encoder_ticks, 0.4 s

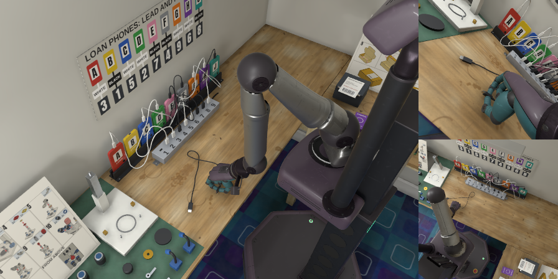R joints -47 50 4 134 30 -42 -1, 313 247 9, 0 0 -100, 93 35 0, 0, tips 19 38 106, 19 54 107, 7 46 62, -10 43 56, -22 42 51. Torso joints 685. Base. Camera -175 811 1168, 45 -47 -76, -72 -69 0
1510,2616,2093,3574,2384,1571,2042,0,19,38,106,19,54,107,7,46,62,-10,43,56,-22,42,51,685,0,0,2048

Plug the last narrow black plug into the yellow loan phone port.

1412,2615,2087,3532,2711,1600,2026,0,21,47,101,21,45,101,7,46,62,-10,43,56,-22,42,51,685,0,0,2048
